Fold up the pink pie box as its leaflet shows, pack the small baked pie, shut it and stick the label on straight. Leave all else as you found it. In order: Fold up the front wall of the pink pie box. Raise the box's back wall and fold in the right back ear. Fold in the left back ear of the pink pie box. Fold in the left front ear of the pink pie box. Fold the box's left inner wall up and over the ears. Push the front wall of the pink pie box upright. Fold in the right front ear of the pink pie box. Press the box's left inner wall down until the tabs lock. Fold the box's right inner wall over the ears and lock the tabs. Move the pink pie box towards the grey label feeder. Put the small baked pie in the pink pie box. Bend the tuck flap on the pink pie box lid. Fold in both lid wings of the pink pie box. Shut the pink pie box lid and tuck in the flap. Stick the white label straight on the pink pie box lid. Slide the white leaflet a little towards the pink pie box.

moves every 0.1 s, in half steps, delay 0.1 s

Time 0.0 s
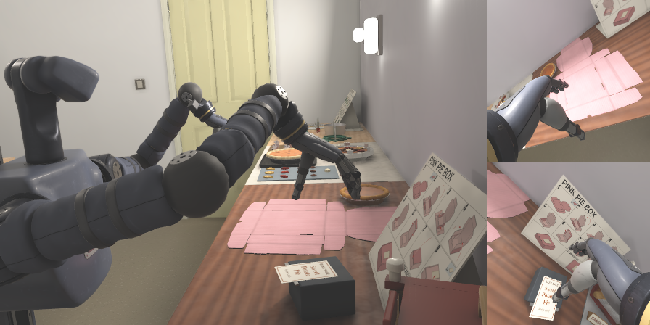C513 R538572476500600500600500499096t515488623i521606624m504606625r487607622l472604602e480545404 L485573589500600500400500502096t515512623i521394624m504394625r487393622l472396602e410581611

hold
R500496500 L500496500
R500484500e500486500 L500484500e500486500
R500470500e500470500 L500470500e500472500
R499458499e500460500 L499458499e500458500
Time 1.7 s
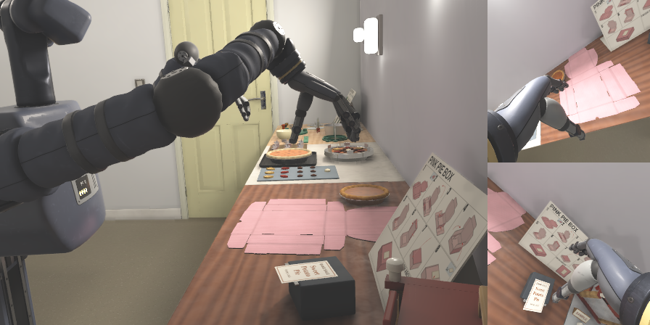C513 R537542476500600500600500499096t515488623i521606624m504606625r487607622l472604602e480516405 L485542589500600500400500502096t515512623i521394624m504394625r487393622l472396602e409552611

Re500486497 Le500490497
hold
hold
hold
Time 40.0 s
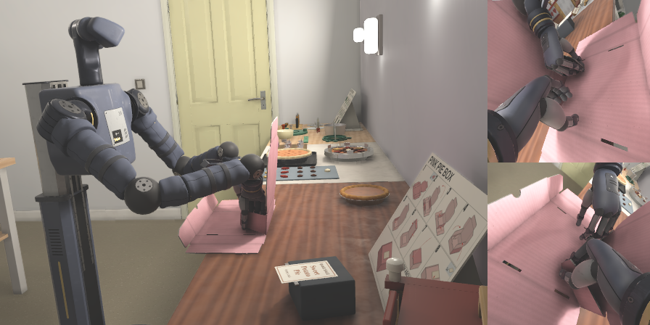C513 R494625581488599492511509599000t519534623i521549625m505542623r488545620l472549609e433581524 L497622610515598487456518588039t515480624i521426625m504426625r488425622l473423609e434604696

L478442518501500501500
L476440538503508508500
L483446544505514515500
L490452546508520521500
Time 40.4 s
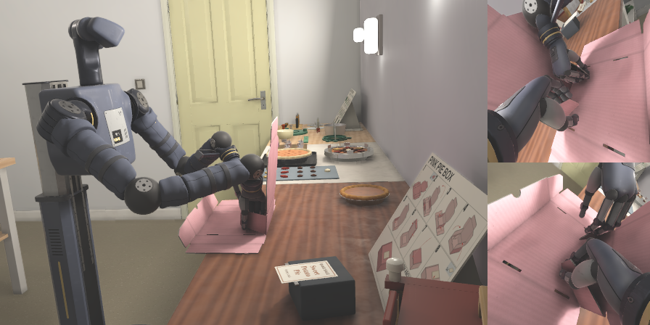C513 R494625581488599492511509599000t519533623i521549625m505542623r488545620l472549609e433581524 L493611611515598490454515587040t515480624i521426625m504426625r488425622l473423609e437602697

L485466552508522518500
L464488559508520512500
L447504566507520507500
L443508567507520504500
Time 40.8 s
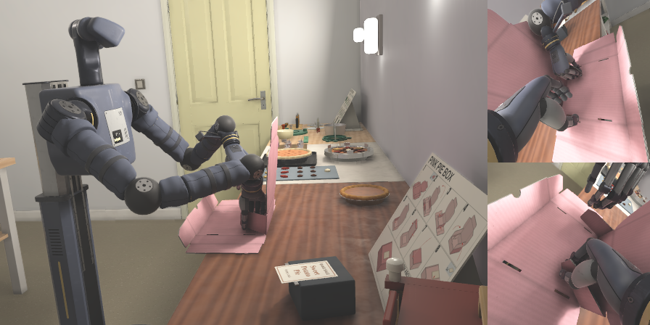C513 R494625581488599492511509599000t519534623i521549625m505542623r488545620l472549609e433581524 L487603623503600495466506594040t515480624i521426625m504426625r488425622l473423609e441595705

L442508566506518503500e450486566
L439510563504516501500e442484566
L434510559503514497500e432476570
L430508555501508493500e416468575
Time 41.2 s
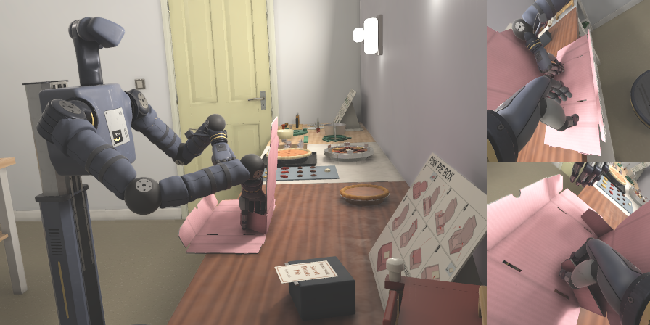C513 R494625581488599492511509599000t519534623i521549625m505542623r488545620l472549609e433581524 L473604638502600498479502598040t515480624i521426625m504426625r488425622l473423609e430592720

L430508552498504493500e405460573
L431508548494506497500e399454567
L438514543492508500500e393462548
L446534537490506499500e378486520
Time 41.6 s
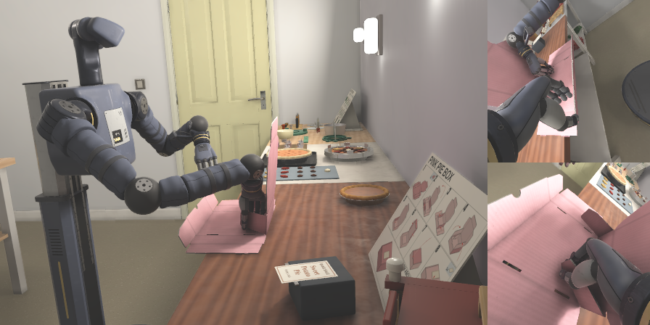C513 R494625581488599492511509599000t519533623i521549625m505542623r488545620l472549609e433581524 L456605650507600496484505599040t515480624i521426625m504426625r488425622l473423609e409583736

L459556530493502496500e381502499
L482576516503496491500e413514485
L514578502510492490500
L551548498508498497500
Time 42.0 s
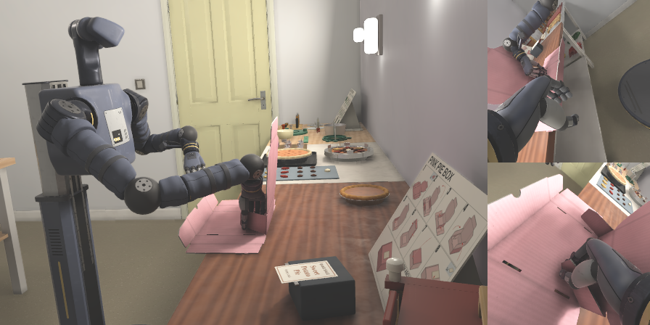C513 R494625581488599492511509599000t519534623i521549625m505542623r488545620l472549609e433581524 L447616656511599491486510598040t515480624i521426625m504426625r488425622l473423609e386583737

L579514500503506506500
L592500498499508510500e600518489
L589498490499510510500e598524474
L581498469499510513500
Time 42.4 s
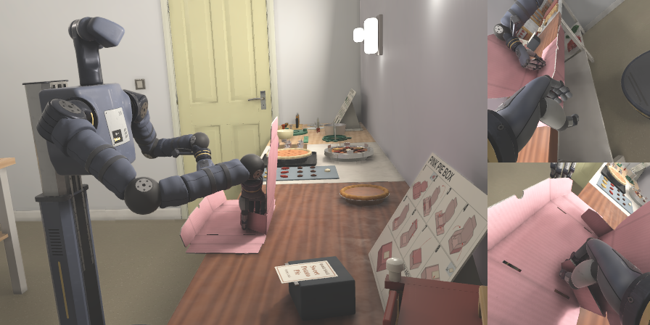C513 R494625581488599492511509599000t519533623i521549625m505542623r488545620l472549609e433581524 L461622656510599494488507599040t515480624i521426625m504426625r488425622l473423609e399587735

L572498449500510511500
L561498437500512508500
L551498430500516506500
L535500424500518503500
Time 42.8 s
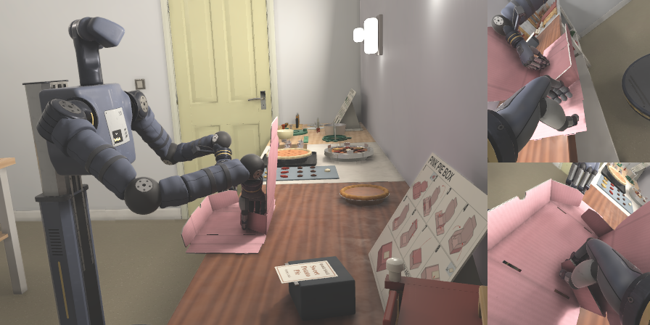C513 R494625581488599492511509599000t519533623i521549625m505542623r488545620l472549609e433581524 L475621647502600494496507600039t515480624i521426625m504426625r488425622l473423609e420593724

L518502419499518501500
L498502417500516500500
L483502419500514500500
L465504429
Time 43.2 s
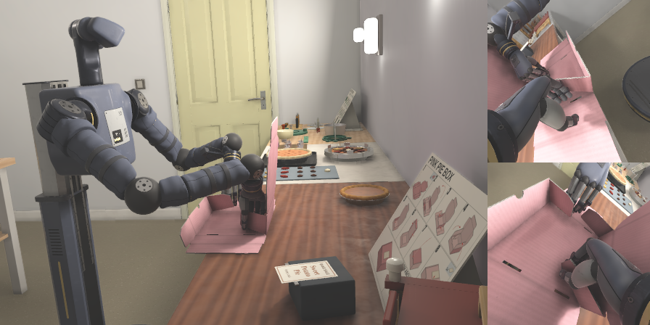C513 R494625581488599492511509599000t519533623i521549625m505542623r488545620l472549609e433581524 L479621629499600494509506599039t515480624i521426625m504426625r488425622l473423609e433597710

L461494445499504499500i501499500e496520469
L484462477
L512432505499500501500
L522426526
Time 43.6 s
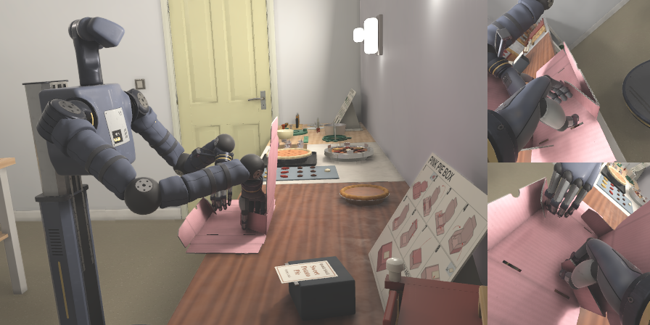C513 R494625581488599492511509599000t519533623i521549625m505542623r488545620l472549609e433581524 L472617618500600493514507599040t515480624i521426625m504426625r488425622l473423609e435600703

L517438540497498503500
L509462561496496502500
L501486578493496502500
L499498586490496502500e444488566
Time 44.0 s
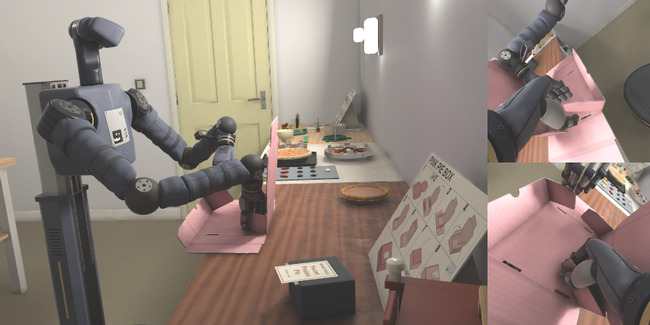C513 R494625581488599492511509599000t519533623i521549625m505542623r488545620l472549609e433581524 L475604627499600491512509599040t515480624i521426625m504426625r488425622l473423609e438595709

L499500575493498502500
L501502540
hold
hold
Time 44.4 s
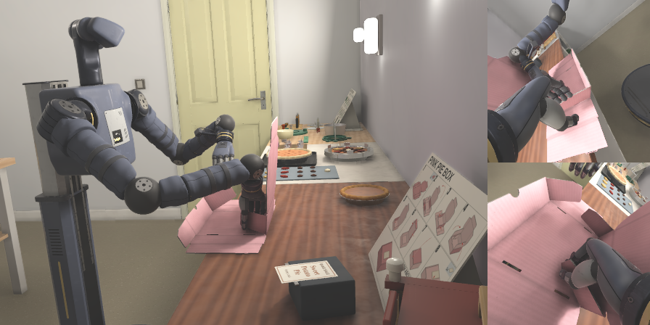C513 R494625582488599492511510599000t519533623i521549625m505542623r488545620l472549609e433581524 L473603642499599486510514598040t515480624i522426625m504426625r488425622l473423609e429592720

hold
hold
hold
L507504498
L510506498
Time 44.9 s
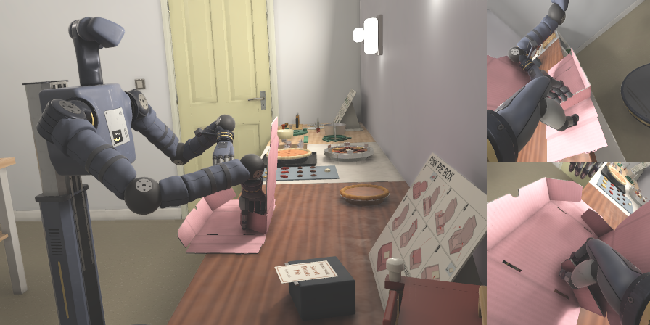C513 R494625581488599492511509599000t519533623i521549625m505542623r488545620l472549609e433581524 L473603642499599486510514598040t515480624i522426625m504426625r488425622l473423609e429592720

hold
hold
hold
L503502535496498502500
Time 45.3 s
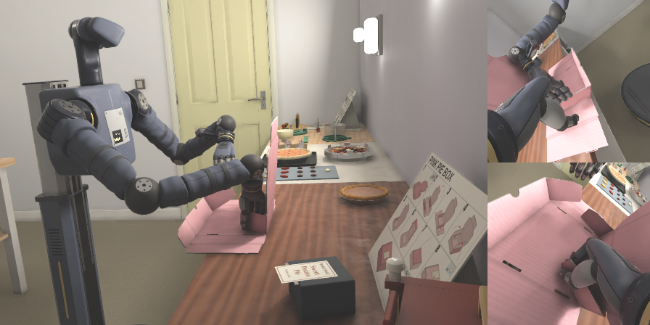C513 R494625581488599492511509599000t519533623i521549625m505542623r488545620l472549609e433581524 L474603642499599486510514598040t515480624i522426625m504426625r488425622l473423609e429592720

L500500565493496502500
L499500551
hold
hold
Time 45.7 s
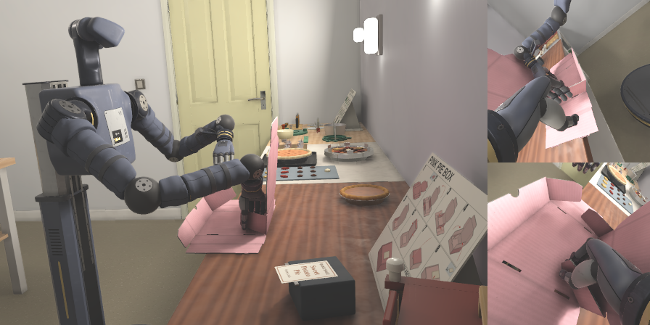C513 R494625582488599492511510599000t519533623i521549625m505542623r488545620l472549609e433581524 L473603652499598483509517598040t515480624i522426625m504426625r488425622l473423609e422590726

hold
L506518535485494502500t500503500i499497500m500497500r500497500l500497500
L506534573469488501500e407512520
L505540589465486500500i500498500e400520511
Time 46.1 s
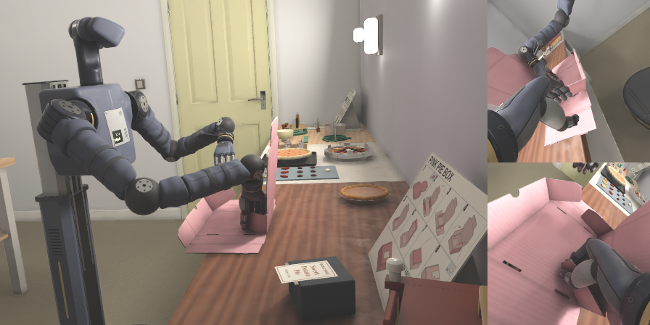C513 R494625581488599492511509599000t519533623i521549625m505542623r488545620l472549609e433581524 L473605656499597475506525597043t515482624i521424625m504424625r488423622l473421609e419590728

L503540585465486500500
L504542578466486501500
L503546568465486500500
L499552545467484497500
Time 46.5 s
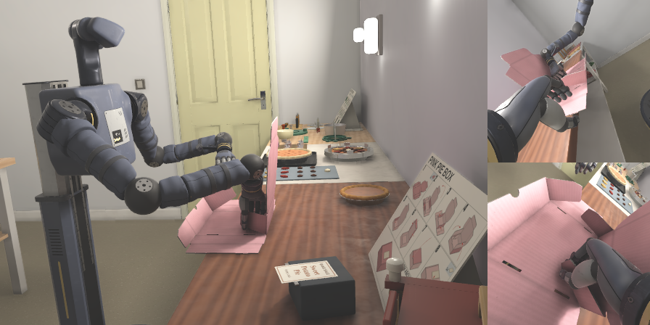C513 R494625581488599492511509599000t519533623i521549625m505542623r488545620l472549609e433581524 L473613673504586450496550586045t515483624i521423625m504423625r488422622l473420609e400594728

L497558521469482495500
L493560502470480494500
L493562490470480494500
L492564488469480493500
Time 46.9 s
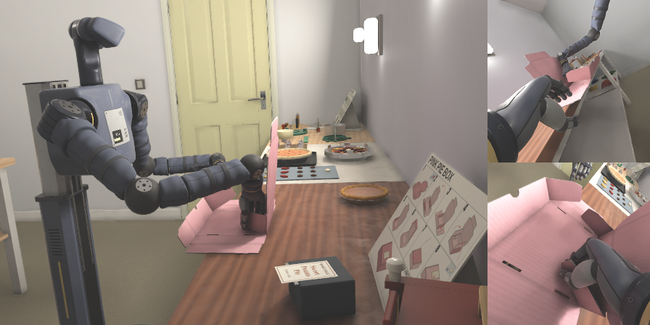C513 R494625581488599492511509599000t519533623i521549625m505542623r488545620l472549609e433581524 L472624677516571431487570570045t515483624i521423625m504423625r488422622l473420609e390602719

L492564488469478493500
L491564483471478493500
L493562475473482494500
L504552446479486494500
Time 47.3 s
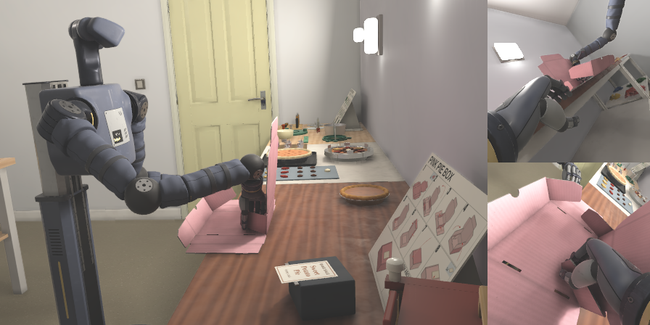C513 R494625581488599492511509599000t519533623i521549625m505542623r488545620l472549609e433581524 L470637674532552421482585549045t515483624i521423625m504423625r488422622l473420609e384610705

L510534425487492496500
L512494446
L512456481503502503500
L511440497507506504500e490488526
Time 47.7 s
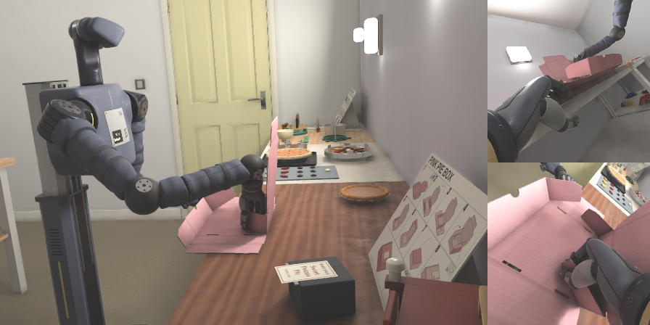C513 R494625581488599492511509599000t519533623i521549625m505542623r488545620l472549609e433581524 L471639662537544418482590541045t515483624i521423625m504423625r488422622l473420609e383614693

L513438495509508505500e497488533
L517438488510512504500e508490532
L521440481512514505500
L524444474514514505500m500498500
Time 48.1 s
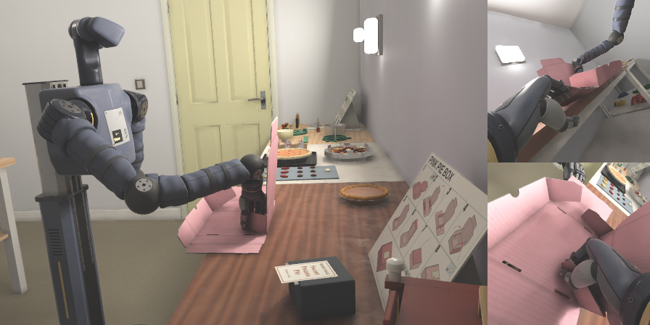C513 R494625581488599492511509599000t519533623i521549625m505542623r488545620l472549609e433581524 L473626661529551419483586548045t515483624i521423625m504424625r488422622l473420609e382612699

L526446469516514506500
L530452465517516505500m500498500
L537458460516518504500
L539462457513520504500m500497500
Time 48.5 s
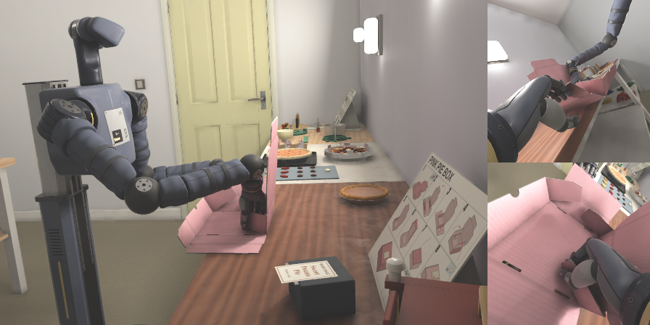C513 R494625581488599492511509599000t519533623i521549625m505542623r488545620l472549609e433581524 L478614654518562423487579560045t515483624i521423625m504424625r488422622l473420609e390610706

L539468455511522502500m500497501
L541474453507524501500
L543478450506524500500
L542484446506526500500
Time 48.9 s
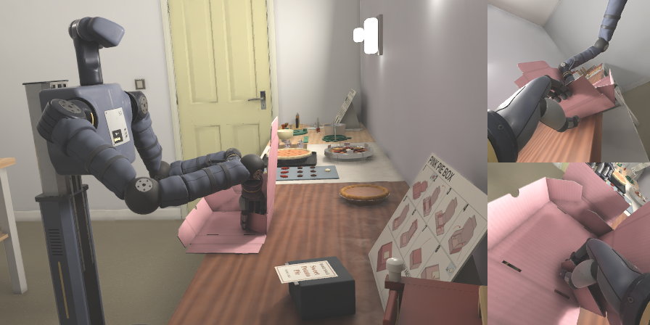C513 R494625582488599492511509599000t519533623i521549625m505542623r488545620l472549609e433581524 L485608645504567426497574567046t515483624i521423625m504422626r488422622l473420609e408608708

L536490443504526501500
L528500441504520501500
L516512439506514500500
L506522438506510500500
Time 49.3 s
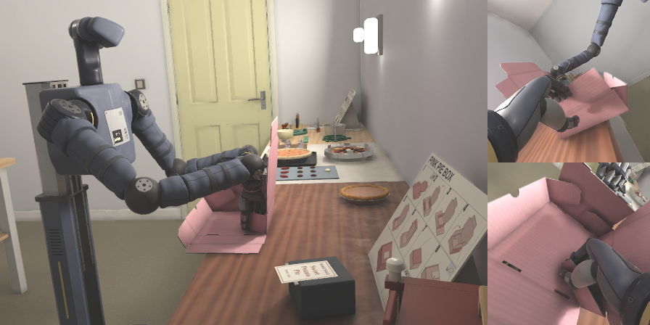C513 R494625581488599492511509599000t519533623i521549625m505542623r488545620l472549609e433581524 L491606633491570429509572569046t515483624i521423625m504422626r488422622l473420609e426605702

L501524443507506498500m499500500
L501522460513502498500i499499500m499500500
L502516477518500498500i499497500m500499500
L504512487521498498500
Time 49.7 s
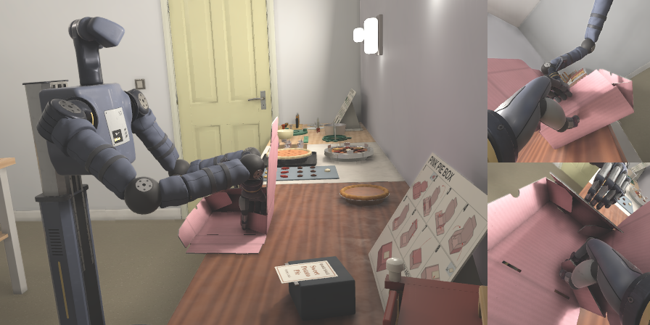C513 R494625581488599492511510599000t519533623i521549625m505542623r488545620l472549609e433581524 L490609624489575434513567573045t515483624i521424625m504424625r488422622l473420609e430605697

L504510490521498498500
L503510494i500500501m500497502
L503510497506500500500i501501500
hold
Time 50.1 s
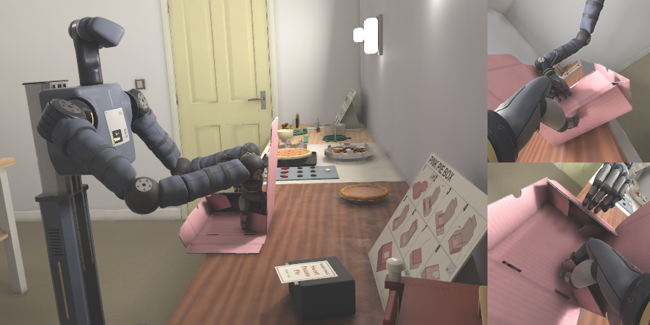C513 R494625581488599492511510599000t519533623i521549625m505542623r488545620l472549609e433581524 L490610623491581443514558580046t515483624i521422626m504424624r488422622l473420609e432604698

Li500501500m499497502
hold
L504508501m499496502
L504508504
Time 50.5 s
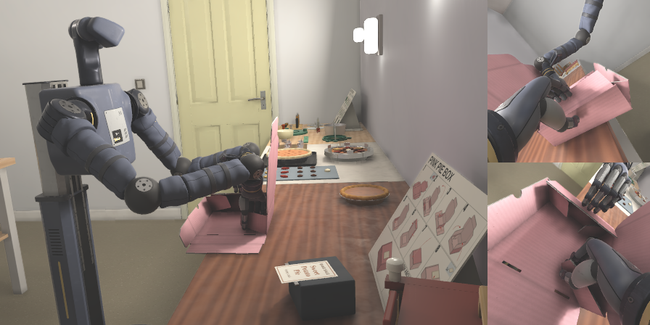C513 R494625581488599492511510599000t519533623i521549625m505542623r488545620l472549609e433581524 L490610623491582443514558580045t515483624i521423626m504423625r488422622l473420609e432604698

L504508504
Lm500498501
hold
hold
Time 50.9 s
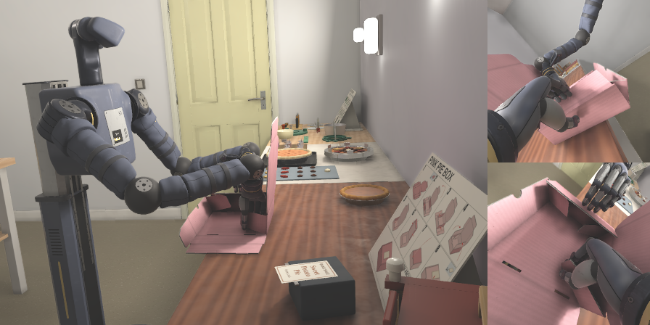C513 R494625581488599492511509599000t519533623i521549625m505542623r488545620l472549609e433581524 L490610624491582443514558580046t515483624i521423626m504421626r488422622l473420609e432604699

Lm501500500
hold
L504508501
L504508504m500501500
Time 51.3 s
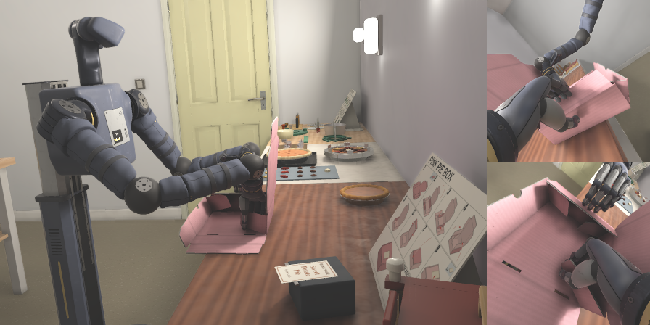C513 R494625581488599492511509599000t519533623i521549625m505542623r488545620l472549609e433581524 L490610624491582443514558581046t515483624i521423626m504421626r488422622l473420609e432604699

L504510504
L504510504m500503500
hold
Lm500504500
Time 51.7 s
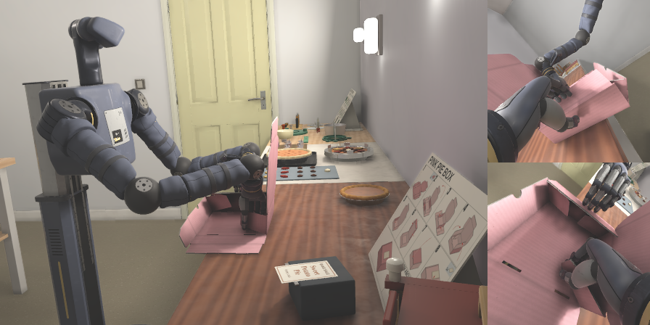C513 R494625581488599492511509599000t519533623i521549625m505542623r488545620l472549609e433581524 L490611624491582443514558580047t515483624i521422626m504419626r488422622l473420609e432604699

Lm500505499
Lm500506499
R500522494t499506499i500496499
R500504500t500501500i500501500 Lm500506499
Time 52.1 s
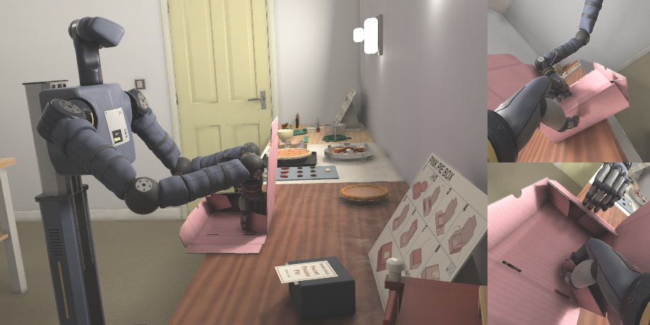C513 R494625581488599492511509599000t519533623i521549625m505542623r488545620l472549609e433581524 L490611624491582443514558580047t515483624i521423626m504420625r488422622l473420609e432604699

R500496503t500499500i500501500m500502500r500502500l500502500
R500494503t500498500i500505501m500503500r500503500l500503500 L501506501501498501500m500506499
Rt499497499m500505500r500505500l500504500
R501498501t498493500i500516502m500512501r499513501l500512500
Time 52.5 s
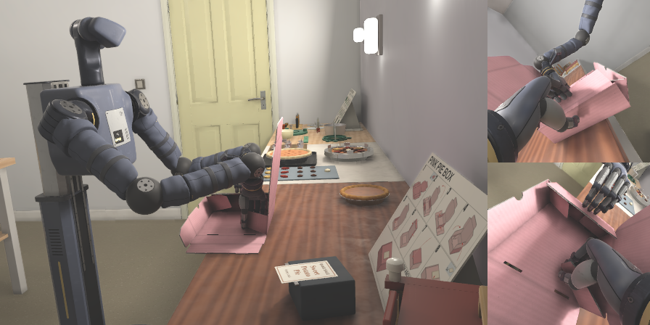C513 R494624582487599491510510599002t520530624i521550625m505544623r488547620l472551609e433581524 L491611624491582443514558580046t515483624i521423626m504422625r488422622l473420609e432604699

R503492500t496483500i500525499m500522502r499523502l500522500 Lm500505500
R501484499t496484501i500520500m500524502r500518501 Li501500499
R497470494501506496500i500512499r501510500
R488452486501518490500t498497500m499509500r501507500l500506500
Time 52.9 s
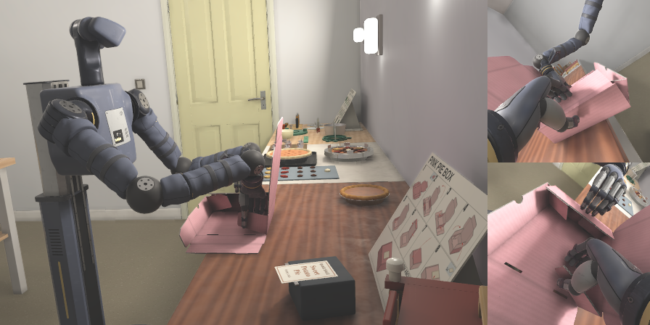C513 R494621582487599491511510599042t516513624i521573626m505569625r487569622l472572609e433580524 L491611624491582443514558580045t515483624i521423625m504423625r488422622l473420609e432604699

R482442475501526487500i500501499 Li500500501
R482442467502530486500r500504500
R483454451505530491500
R486472430508528497500t500501500
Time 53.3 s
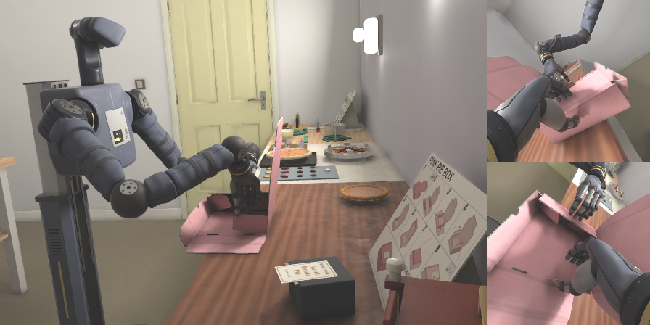C513 R491609576496600495531506595047t515512624i521575625m504574625r488575622l472576610e427579514 L491611624491581443514558580045t515483624i522423626m504423625r488422622l473420609e432604699

R488486413511526502500t500503500
R490494408513526504500t500505500
R490510414512524505500t500506500 Lm500504500
R492534427510518504500e448500468
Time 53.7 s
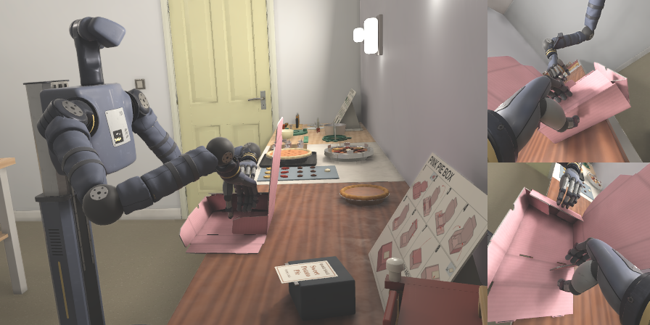C513 R488606557495600504550499587044t515516624i521575625m504574625r488575622l472576610e414579502 L491611624491581443514558580045t515483624i522423626m504423625r488422622l473420609e432604699

R495560452507512504500e460510485
R498582479e476522502
R495572512501502499500 Lm500503500
R486534547504502490500
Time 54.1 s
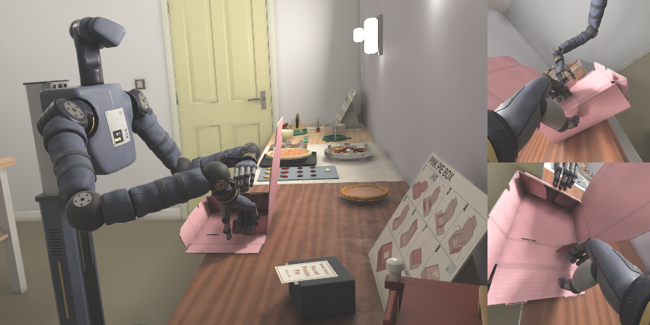C513 R487620549493599509556496583041t515519624i521575625m504574625r488575622l472576610e405581498 L491611624491581443514558580045t515483624i522423626m504423625r488422622l473420609e432604699

R483506569505504486500
R486500574506506484500
R496500575505508486500 Lm500503499
R508500573504510484500
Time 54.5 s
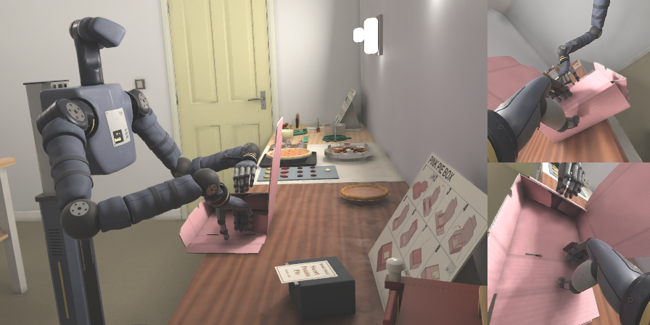C513 R484622564504599513559487580041t515519624i521575625m504574625r488575622l472576610e401586500 L491611624491582443514558580045t515483624i522423626m504423626r488422622l473420609e432604699

R522502570501512484500m501500500
R532502565497516486500
R539500561493522490500
R544500555488526492500 Lm500503500
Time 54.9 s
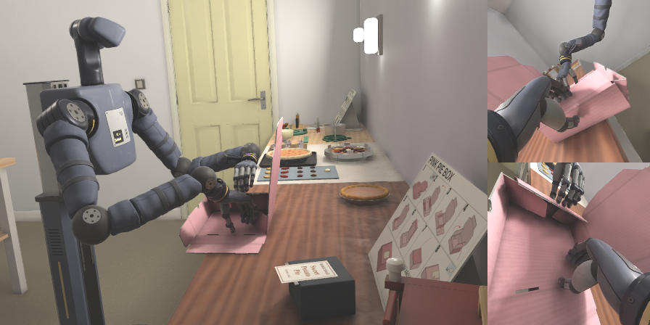C513 R490622579515598511565481573041t515519624i521575625m504574625r488575621l472576610e404592508 L491611624491582443514558580045t515483624i522423626m504423625r488422622l473420609e432604699

R524480539490522493500
R481444515
R442428509499504504500 Lm500503500
R421444520498502514500
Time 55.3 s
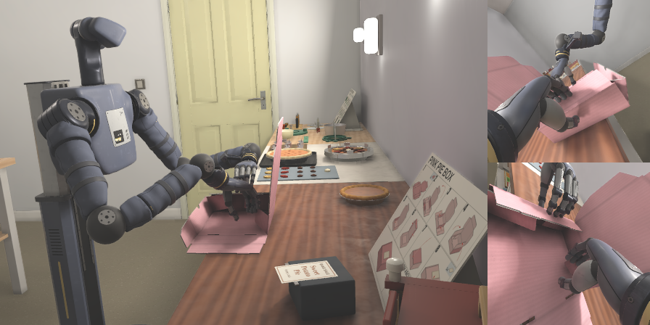C513 R491614585519598504574483565040t515519624i521575625m505574625r488575621l472576610e409596515 L491611624491581443514558580046t515483624i522423626m504422625r488422622l473420609e432604699

R412464536495502520500
R410472544495504523500
R408478549495504520500
R407486553495500514500
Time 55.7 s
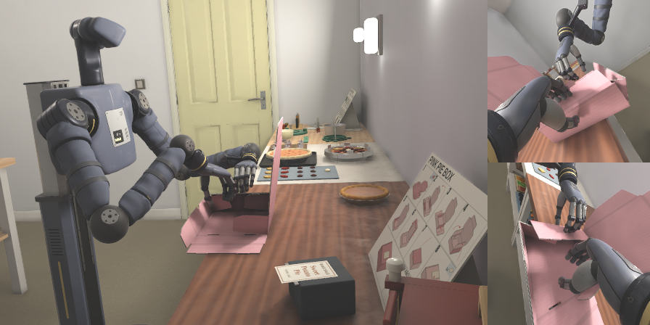C513 R471606593506600501577495563040t515519624i521575625m505574625r488575621l472576610e411596517 L491611624491582443514558580046t515483624i522423626m504422625r488422622l473420609e432604699

R410494559496496507500
R413500564496494502500 Lm501503500
R418510565496492499500
R423524562496492499500
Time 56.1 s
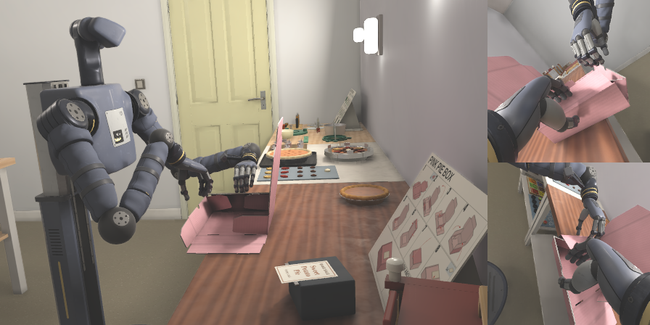C513 R452605606503600498576499565040t515519624i521575625m505574625r488575621l472576610e413600525 L491611624491582443514558580046t515483624i522423626m504422625r488422622l473420609e432604699

R444548546497494500500
R475580521 Lm500504500
R503578503500498500500 Lm500504499
R518540495
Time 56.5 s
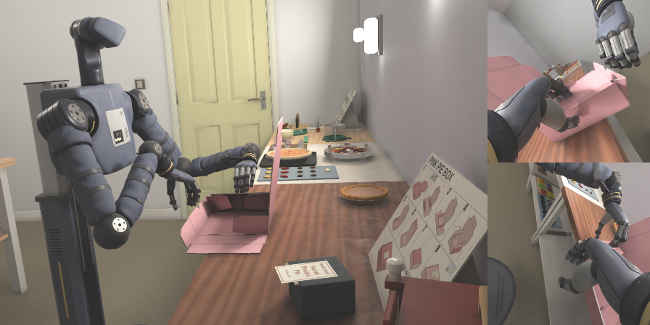C513 R442618614503600496573501568040t515519624i521575625m505574625r488575621l472576610e407606531 L491611624491582443514558580046t515483624i522423626m504422626r488422622l473420609e432604699

R520510496
R515502498
Rl500501499
R507500498 Lm500504500
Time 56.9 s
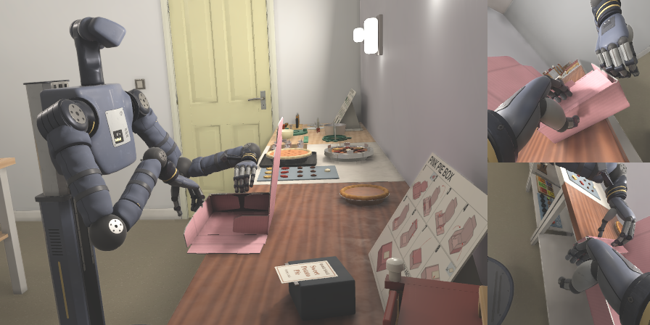C513 R445620614503600496573500568040t515519624i521575625m505574625r488575621l473576610e405605529 L491611624491582443514558580046t515483624i522423626m504423625r488422622l473420609e432604699

R507500498 L499506499508500500500i499500499
R507500498l499502500 L497508492521500498500
L497508486531500496500
Rl499502500 L497508483535500494500
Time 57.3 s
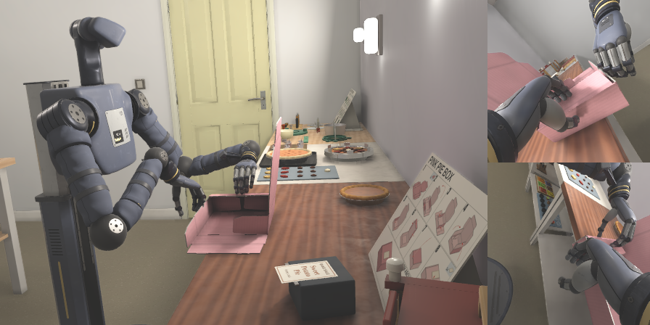C513 R446620613504600496573500568040t515519624i521575625m505574625r488575621l473576609e406605528 L491611623492587451514550586044t515483624i521423625m504425625r488422622l473420609e433603700

R492500482l499502500 L495508485535500494500m500500501
R474500449500498500500 L495510487534500496500m500499501
R466502422500494497500 L497512489534498496500m500498501
R468502411501488496500l500499500 L497514489535500494500
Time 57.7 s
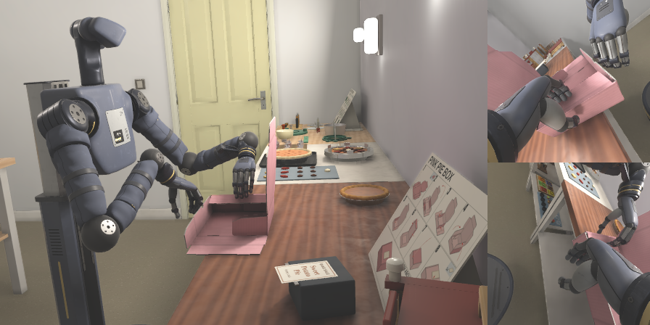C513 R443620606504600496572500569040t515519624i521575625m505574625r488575621l472578609e402604523 L490613621496596474516527595044t515483624i521423625m504426624r488422622l473420609e439599700

R477502407500484497500 L497516492535500494500m500497502
R481504409501482501500 L498518493534500496500
R483504410504480501500 L498524496534498496500m501497502
R483504410504480498500 L499526499535498494500
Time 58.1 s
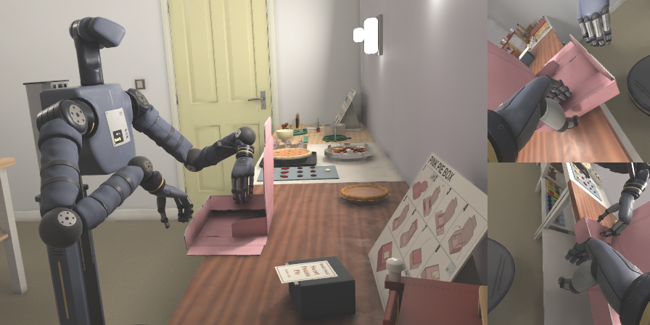C513 R438621586506600498563498577040t515519624i521575625m505574625r488575621l472577609e388590500 L490615619500600498517502599045t515483624i521423625m504423626r488422622l473420609e446595697

R481504409503484494500 L499520499528500496500
R480504407497488489500
R480504410495488487500 Lt500499501m499500500
R478504412498486493500
